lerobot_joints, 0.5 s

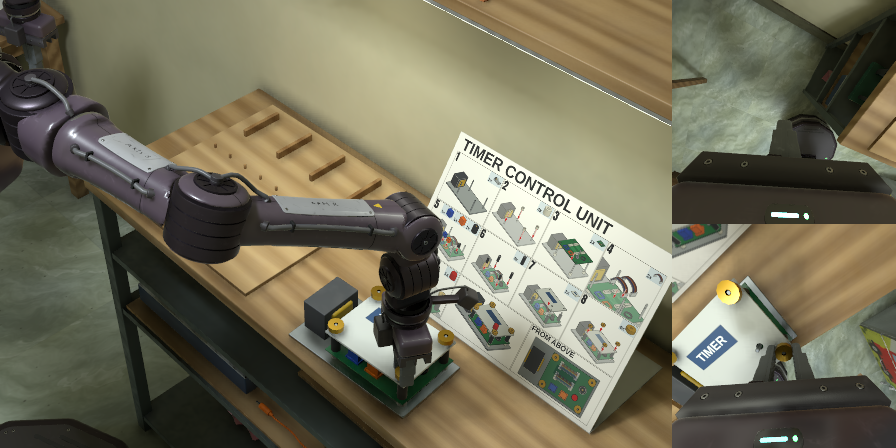R joints 95 106 -117 69 -69 6 106, 206 -708 86, 0 0 -100, -78 -63 0, 23. L joints 97 38 -114 79 -71 9 132, 554 248 135, 0 0 -100, 0 -100 0, 0. Torso joints 764. Base. Camera -771 -1091 1307, 67 34 -66, 45 -89 0
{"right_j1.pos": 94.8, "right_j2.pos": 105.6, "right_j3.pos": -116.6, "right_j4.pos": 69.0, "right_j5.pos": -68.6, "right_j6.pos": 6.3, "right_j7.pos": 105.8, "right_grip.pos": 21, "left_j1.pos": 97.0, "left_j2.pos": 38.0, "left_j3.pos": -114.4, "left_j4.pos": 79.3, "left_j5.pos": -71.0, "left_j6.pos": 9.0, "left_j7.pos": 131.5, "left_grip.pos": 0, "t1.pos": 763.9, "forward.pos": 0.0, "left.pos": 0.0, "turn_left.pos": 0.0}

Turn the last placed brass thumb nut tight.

{"right_j1.pos": 94.1, "right_j2.pos": 105.5, "right_j3.pos": -116.3, "right_j4.pos": 68.9, "right_j5.pos": -68.3, "right_j6.pos": 6.9, "right_j7.pos": 103.0, "right_grip.pos": 31, "left_j1.pos": 97.0, "left_j2.pos": 37.9, "left_j3.pos": -114.4, "left_j4.pos": 79.2, "left_j5.pos": -71.0, "left_j6.pos": 9.0, "left_j7.pos": 131.5, "left_grip.pos": 0, "t1.pos": 763.9, "forward.pos": 0.0, "left.pos": 0.0, "turn_left.pos": 0.0}
